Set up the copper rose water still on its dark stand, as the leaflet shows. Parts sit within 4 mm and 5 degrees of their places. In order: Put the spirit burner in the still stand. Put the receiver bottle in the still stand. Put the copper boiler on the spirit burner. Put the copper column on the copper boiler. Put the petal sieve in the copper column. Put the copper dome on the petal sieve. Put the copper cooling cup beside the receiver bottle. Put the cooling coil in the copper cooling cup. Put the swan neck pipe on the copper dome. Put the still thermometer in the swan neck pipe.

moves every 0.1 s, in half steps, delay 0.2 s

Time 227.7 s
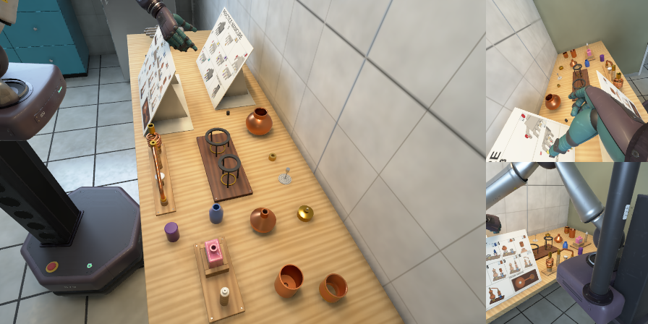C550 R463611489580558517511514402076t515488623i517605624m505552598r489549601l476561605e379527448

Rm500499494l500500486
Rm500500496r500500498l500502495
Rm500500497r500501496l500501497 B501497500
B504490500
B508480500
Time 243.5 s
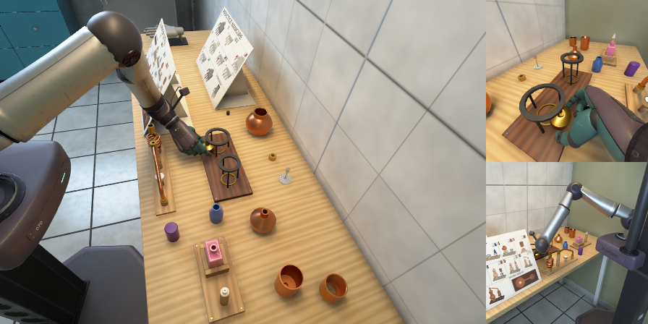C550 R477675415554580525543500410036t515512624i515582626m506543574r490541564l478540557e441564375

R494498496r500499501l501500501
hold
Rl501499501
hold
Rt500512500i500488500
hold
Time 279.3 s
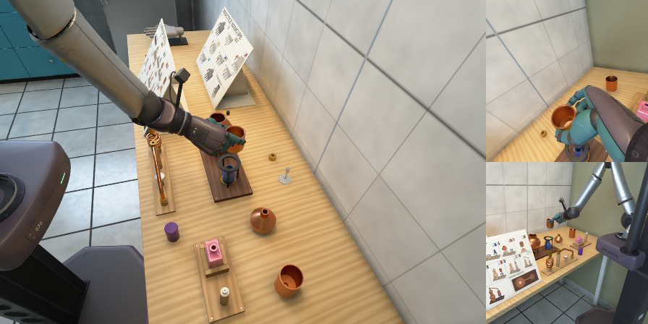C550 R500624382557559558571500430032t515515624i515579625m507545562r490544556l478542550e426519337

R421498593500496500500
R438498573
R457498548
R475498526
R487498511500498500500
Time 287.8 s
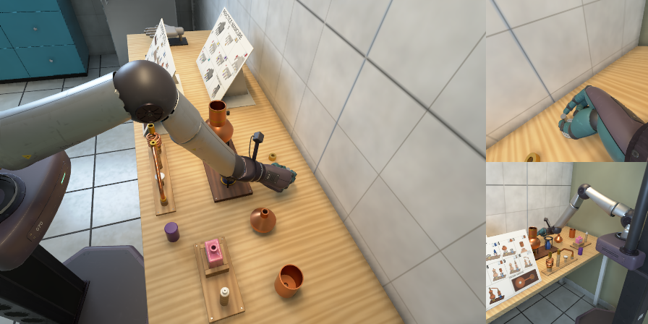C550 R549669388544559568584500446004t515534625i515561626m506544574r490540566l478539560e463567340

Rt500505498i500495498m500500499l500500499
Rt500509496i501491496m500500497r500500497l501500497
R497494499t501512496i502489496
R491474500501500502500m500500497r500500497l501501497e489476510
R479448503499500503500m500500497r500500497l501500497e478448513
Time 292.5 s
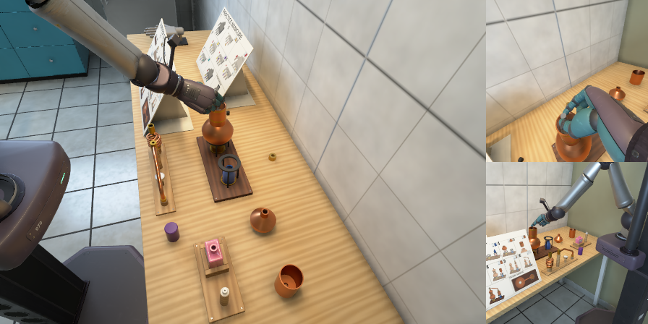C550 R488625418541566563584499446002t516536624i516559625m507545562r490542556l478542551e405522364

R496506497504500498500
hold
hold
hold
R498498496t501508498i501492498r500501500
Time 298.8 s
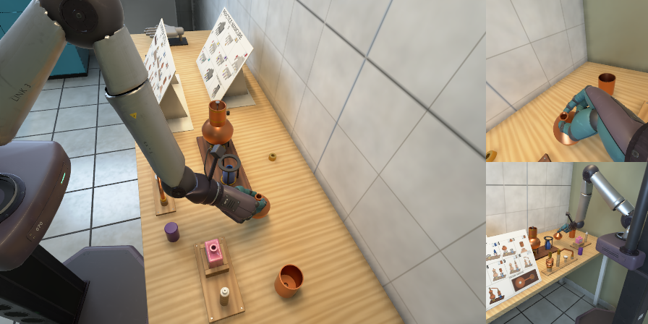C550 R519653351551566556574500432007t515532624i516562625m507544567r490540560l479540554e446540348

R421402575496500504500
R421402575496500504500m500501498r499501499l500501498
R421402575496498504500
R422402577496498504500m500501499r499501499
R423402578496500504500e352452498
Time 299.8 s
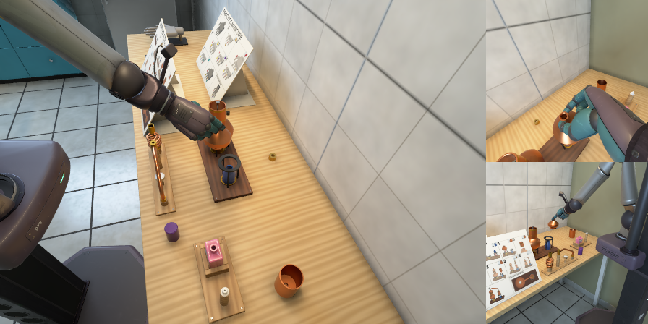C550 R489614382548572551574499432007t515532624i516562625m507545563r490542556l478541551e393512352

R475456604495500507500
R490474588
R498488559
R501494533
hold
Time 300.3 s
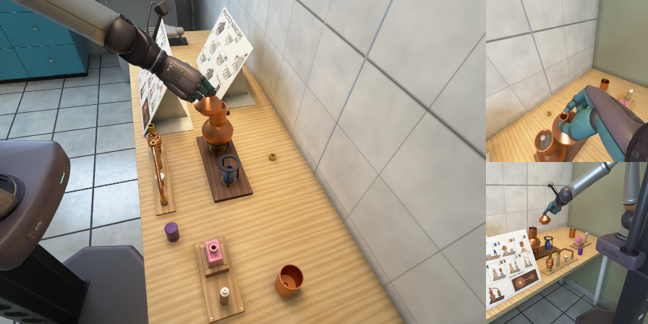C550 R483604402545575549574500432007t515532624i516562625m507545563r490542556l478541551e388510348

hold
hold
hold
hold
hold
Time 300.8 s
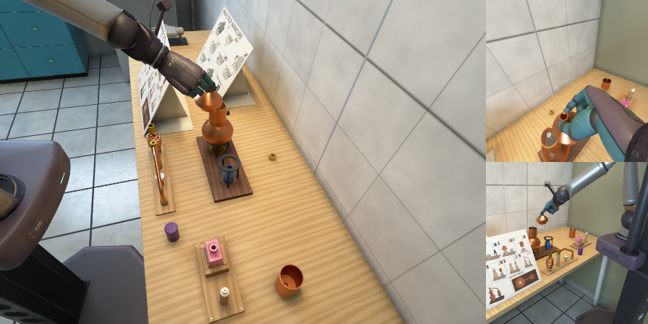C550 R483604405544575549574500432007t515532624i516562625m507545563r490542556l478541551e389511350

R507500514498500501500
R514500533497500504500
R522502549496500504500
R526502556494500505500
R526504556494500505500e523526547
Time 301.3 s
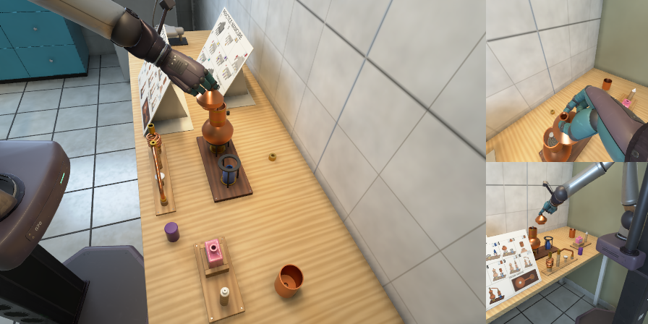C550 R485604408544576548574500432007t515532624i516562625m507545563r490542556l478541551e390512352

R523506556
R519516542496500502500
R512526528
R504532513
R500534504
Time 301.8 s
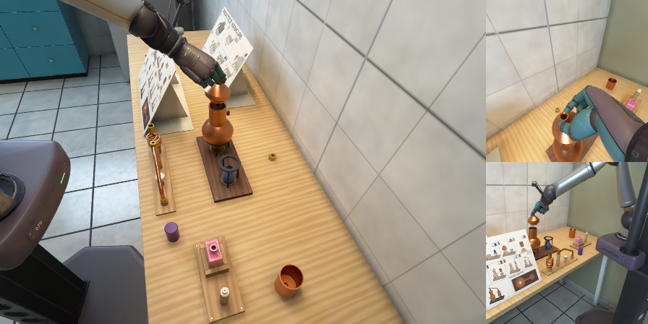C550 R490606419542579545574500432007t515532624i516562625m507545563r490542556l478541551e394517360

R497530499502498499500
R495526494504498496500
R491518491511500490500
R487514487515500486500t503516495r500501499
R487510487517500485500
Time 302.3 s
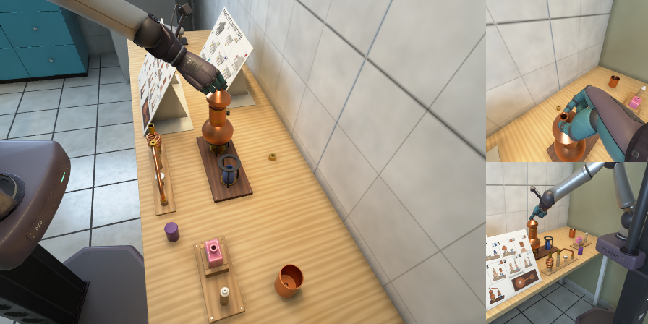C550 R490613420542578546574500433007t515532624i516562625m507545563r490542556l478541551e395520365

R487508487515500486500
hold
hold
hold
R498498496502500499500
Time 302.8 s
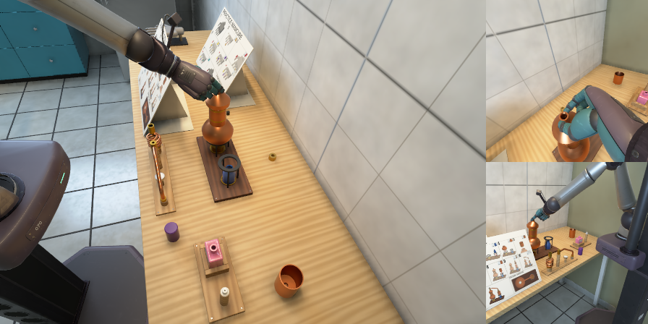C550 R488615418549569553574500433007t516531624i516562625m507545563r490543556l478541551e389522369

hold
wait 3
Rt501508498i501492498
R496494496t499500500i500499500
R486482485t500498500i500502500e488488484
R473466469t500496500i500504500e479472461
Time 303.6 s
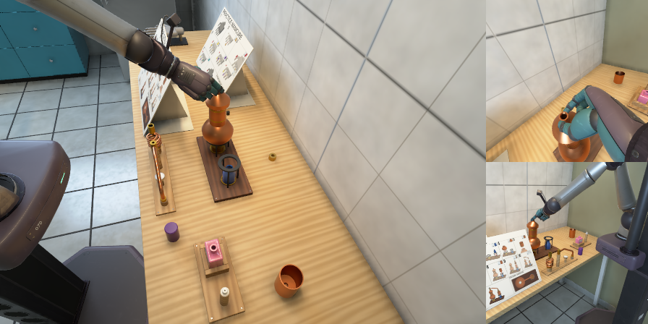C550 R488615418549569554574500433008t516531624i516562625m507545563r490543556l478541551e388522369

R464454440500504500500t501490500i500510500m500500502r500499502l500499501e473458435
R459450413500506500500t500479500i500521500m500498506r500497503l500498505e472448416
R464464386500510500500t500475500i500525500m500498507r500498506e477452413
R474482370500512500500t499481500m499499507r500499504e483460421
R492504361500516500500m499500505l501500502e492474444
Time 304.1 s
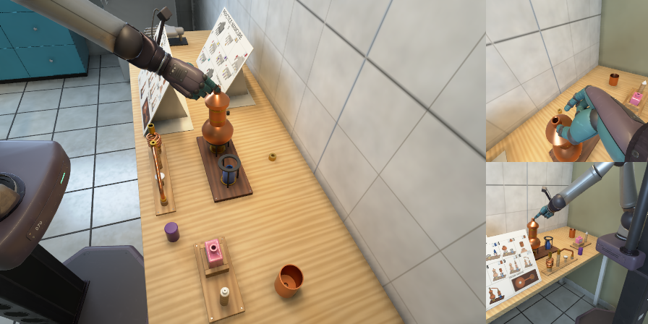C550 R483609411550569553573500432025t516519625i515575626m507545565r490541558l478540552e384516361

R506518368500516500500r500500502l501500502e499486467
R510520403m500500502e502494486
Rr500500502l500500502e503498496
R502504477r500500502l500500502
Rr500500502
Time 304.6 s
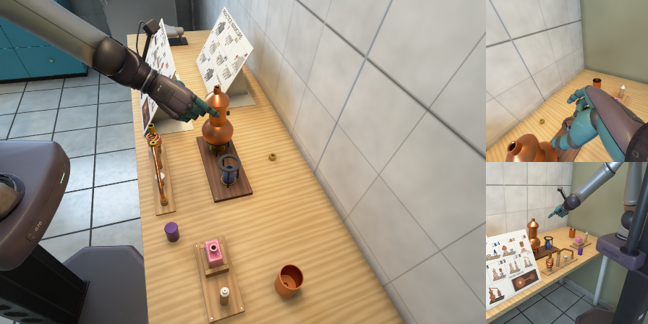C550 R482608386554569548567500425053t515500625i515592626m506543573r490540563l479539557e382511350

Rr500500502
hold
hold
R501500497
R505502493498502501500
R512504488496502500500
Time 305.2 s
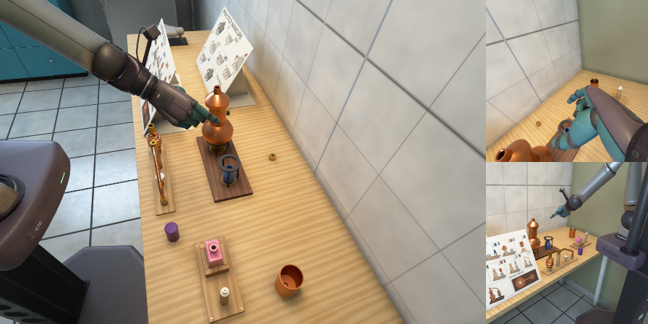C550 R482609383555569548566500425053t515500625i515592626m506543574r490540566l478539559e383511349

R516506483495504498500e515504513
R522508478494504496500e522506514
R529512472492504497500e529508514
R535514467490504498500e535510516
R540518463490506498500e540512518
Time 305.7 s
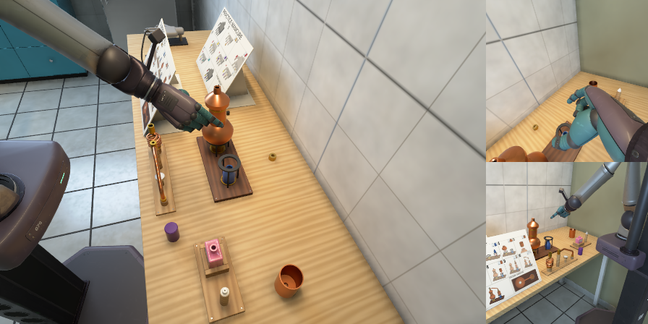C550 R486610381556570544564497423053t515500625i515592626m506543574r490540566l478539559e385511351

R545522455487508497500e547512519
R547526450487508497500e555516517
R550530444486508498500e563516514
R552534439487508500500e570518510
R554538433487508500500e576520505
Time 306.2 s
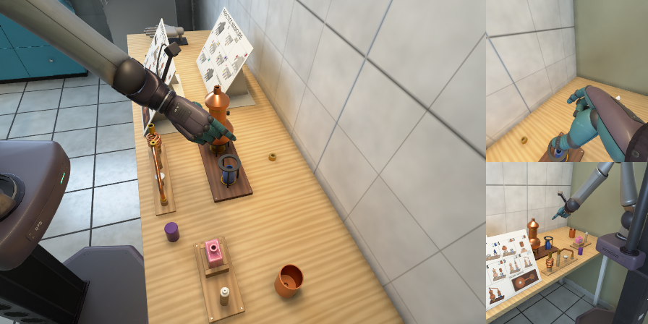C550 R494615373559572536561490421053t515500625i515592626m506543574r490540566l478539559e393514354

R554544429487508502500e582522499
R553548422490510503500e587524491
R551550419493510504500e591524482
R550554415493510504500e595526471
R548556412496510504500e597528461
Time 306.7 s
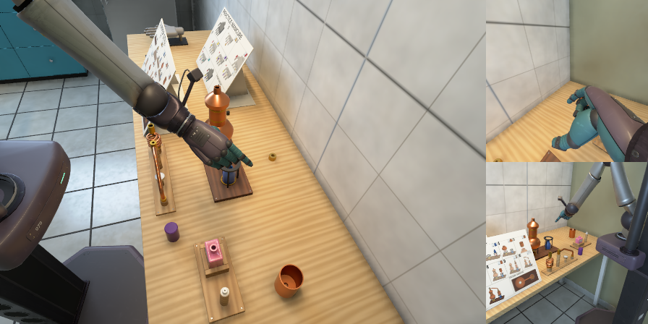C550 R506623359560575526556483419053t515500625i515592626m506543574r490540566l478539559e408518355

R544558409496510504500e596530450
R541558406500510504500e591530441
R536556406502510504500e589530432
R534556407504510504500e584530423
R530554407506512504500e578532414
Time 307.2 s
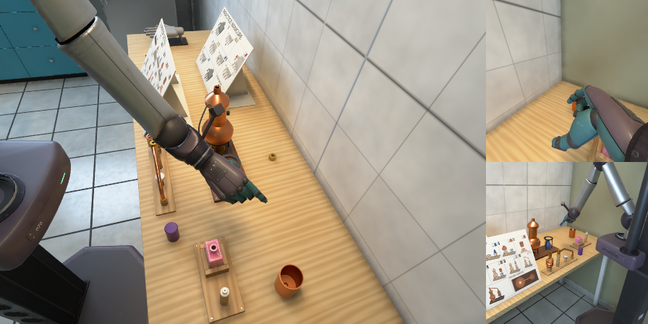C550 R515635341560578520551482416053t515500625i515592626m506543574r490540566l478539559e427523348

R526550409510512502500e568532408
R524546412511512499500e559532404
R520540414513512498500e551532401
R519536417513512498500e544532400
R516530420513512496500e535530400
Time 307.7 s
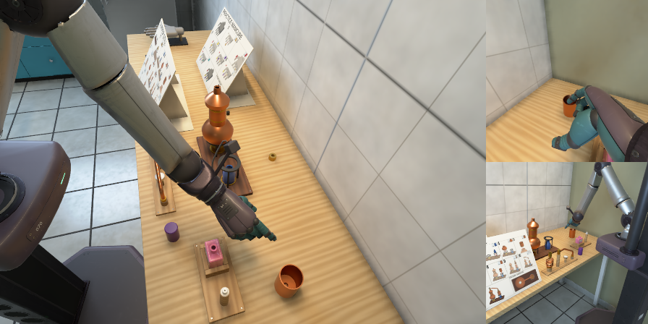C550 R522646324560578519544487411053t515500625i515592626m506543574r490540566l478539559e442529331

R514526424513510496500e528530404
R512522429513510494500e519528408
R512516434513510494500e513526413
R510512439510510493500e508524420
R507508447510510493500e503520429
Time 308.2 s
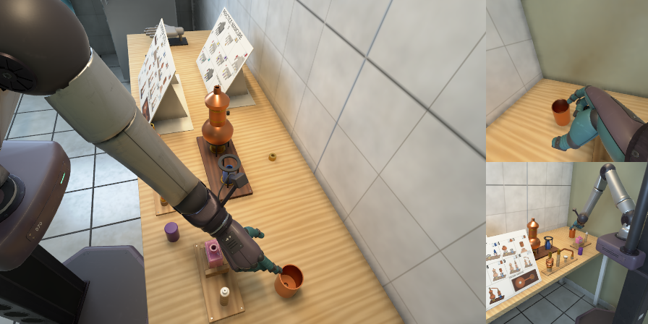C550 R525651309563575521537494407053t515500625i515592626m506543574r490540566l478539559e449535312

R504506454508508494500e501518439
R503504461508506494500e499516449
R503502470506506495500e498512461
R502502477e497510472
hold
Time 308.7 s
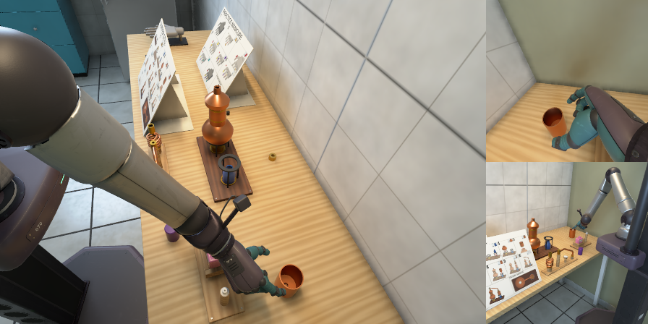C550 R527653299567571521532499405053t515500625i515592626m506543574r490540566l478539559e450539298

hold
hold
R499498498
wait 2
R514514506502500499500
R530532512
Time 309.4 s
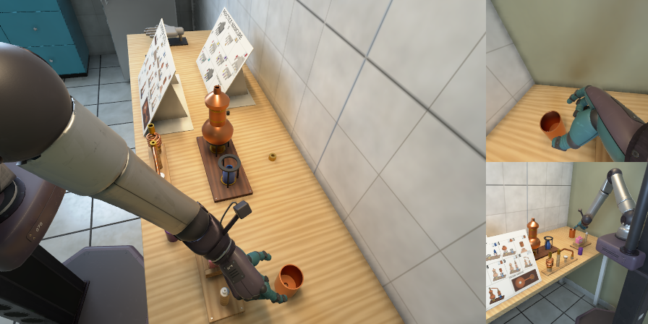C550 R528653297568570521530500405053t515500625i515592626m506543574r490540566l478539559e449540295

R546548517
R551552517
R546546515
R536536514
R521522507
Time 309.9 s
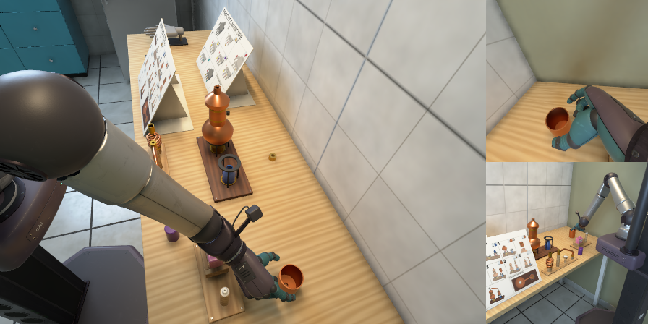C550 R535661299569569522530500405053t515500625i515592626m506543574r490540566l478539559e454547296

hold
R503504501
hold
hold
hold
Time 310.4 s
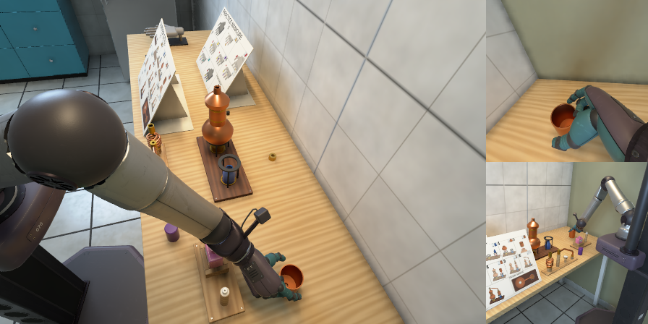C550 R539664301569569522530500405053t515500625i515592626m506543574r490540566l478539559e458552297

hold
hold
R498498501
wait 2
Rt500504500i499496500
hold
Ri500496500
Rt500503500i500496500
Rt500503500i500496500
Rt500503500i500496500
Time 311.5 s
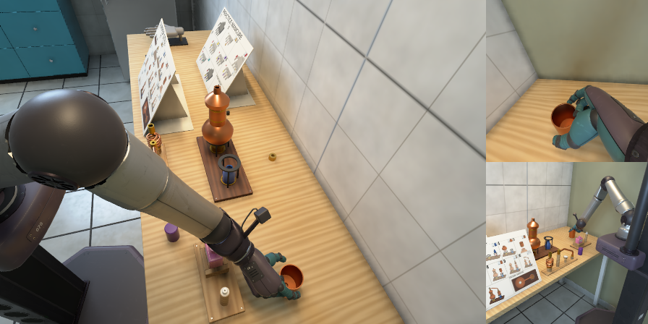C550 R539665301569569522530500405047t515504625i515588626m506543574r490540566l478539559e458552297

Rt500503500i500496500
Rt500503500i500496500
Rt500503500i500501500
Rt500503500
Rt500503500
Rt500503500
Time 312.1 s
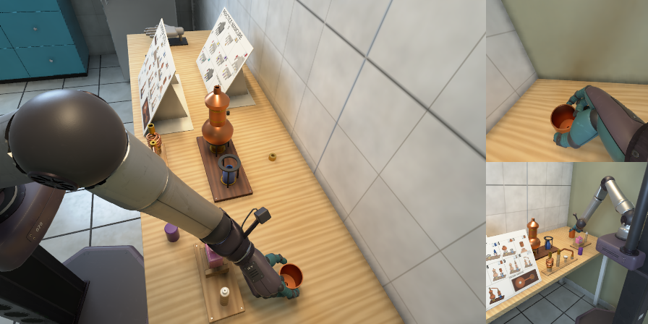C550 R539665301569569522530500405039t515509625i515583626m506543574r490540566l478539559e458552297

Rt500503500
Rt500503500
Rt500503500
Rt500502500i500497500
Rt501507499i501492499m500500498r500500498l501500499
Rt501514498i501485499m500500497r500500497l501500497
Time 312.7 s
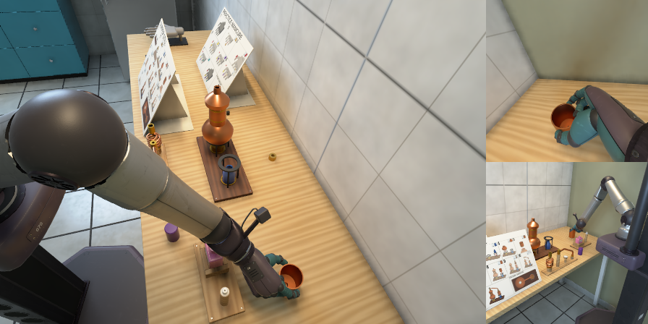C550 R539665301569569522530500405036t515514625i515585626m506543574r490540566l478539559e458552297

Rt501516497i501483498m500500497r500500497
Rt501518497i502482498m500500497r500500497l501500497
R498488505i502482498m500500497r500500497
R501470515500498500500m500500497r500500497l500500498
R504454540500496500500m500500497r500500497l500500498
R508450574500492500500
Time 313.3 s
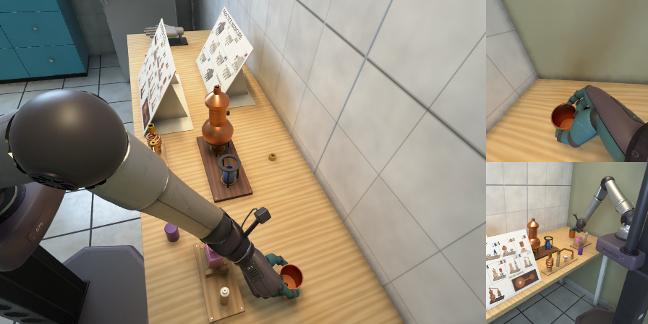C550 R539664301569569522530500405032t515515624i515582625m506543569r490540561l479539555e458552297

R512450606500488500500m500500497r500501497l500501498
R515452624500486500500
R516452631500484500500m500501497
R515454633500484500500r500501499l500501499
R515454633500484500500
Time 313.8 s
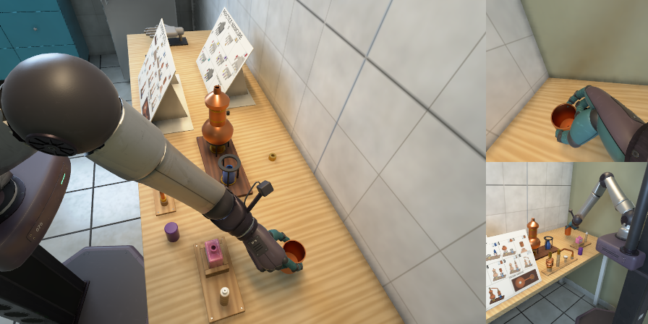C550 R541656315567569526535500406033t515515624i515582625m506544565r490541557l479540552e456546305

R515454633502486499500e497490553
R516454631502486499500r499502499l500501499e497494548
R515456624500486500500e498496546
R512460610500486500500
R508466588
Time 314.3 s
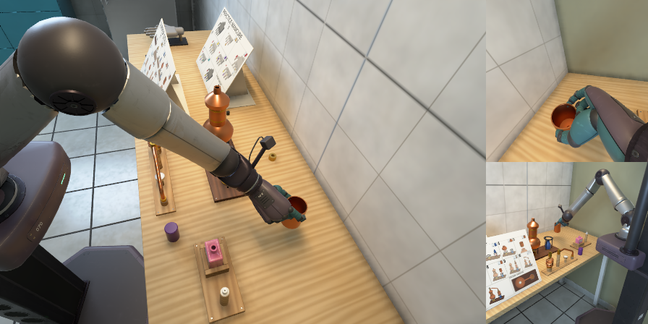C550 R544647342564569533545501411033t515515624i515582625m506545563r490542556l478541551e455543316

R505476560502492499500
hold
hold
hold
hold
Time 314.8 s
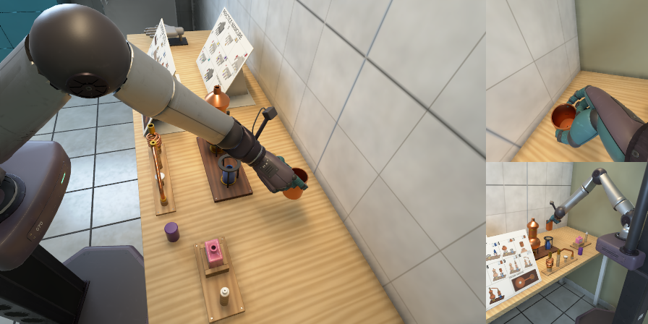C550 R546641360562569537551501414033t515515624i515582625m506545563r490543556l478542551e455543323

Rt503518498i501482498
hold
hold
hold
R498498496
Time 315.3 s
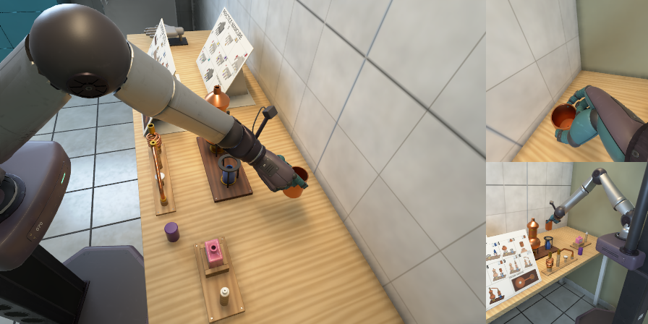C550 R546641360562569537551501414033t516515625i515582625m506545563r490543556l478542551e455543323

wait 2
B497500500
Rt501517497 B488497500
B475494500
R493494495499500498500 B463491500
R494494496 B452489500
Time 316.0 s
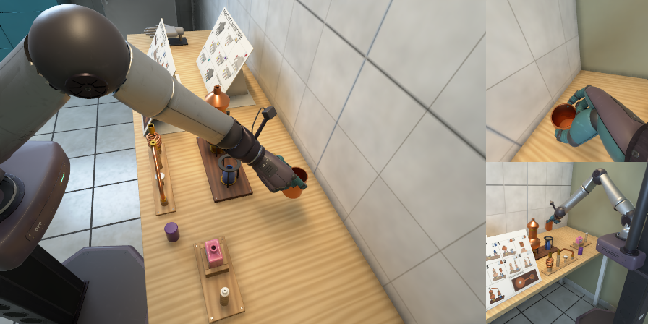C550 R545642360562569537551501414033t516516625i515582625m506545563r490543556l478542551e453542322

B445486500
R497498499 B440485500
B438485500
B439485500
Rt500518497 B443486500
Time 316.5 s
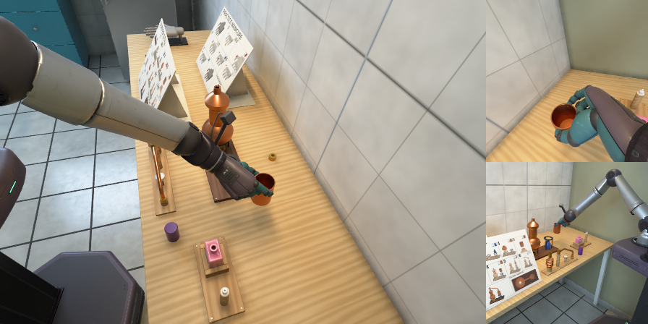C550 R519641352562569537551500414033t516515625i515582625m506545563r490543556l478542551e428542314

B450488500
B459490500
B471493500
B484496500
hold
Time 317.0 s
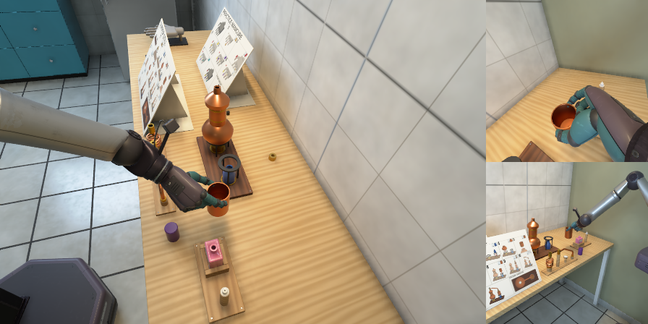C550 R491641343562569537551500414033t515516625i515582625m506545563r490543556l478542551e400543306

hold
hold
hold
hold
hold
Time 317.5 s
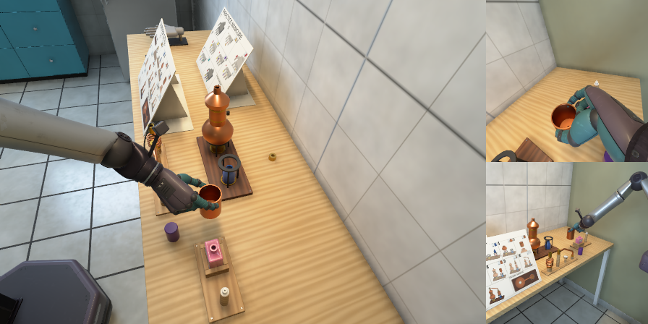C550 R487641342562569537551500414033t515516625i515582625m506545563r490543556l478542551e396543305

hold
R501488520500498500500
R504478545500494500500
R510466580500490500500
R513460603500488500500
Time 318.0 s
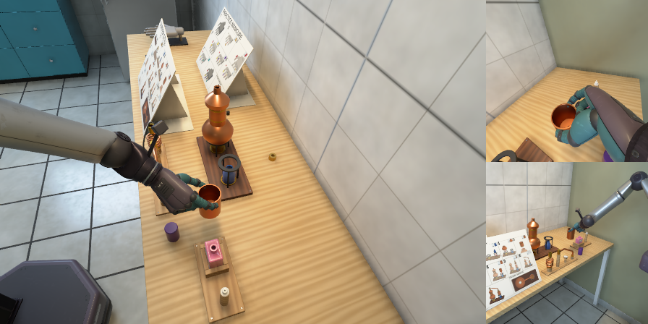C550 R487641342562569537551500414033t515516625i515582625m506545563r490543556l478542551e396543305

R516464617500486500500
R514470618500486500500
R511482599500488500500
R509490576
R504494545
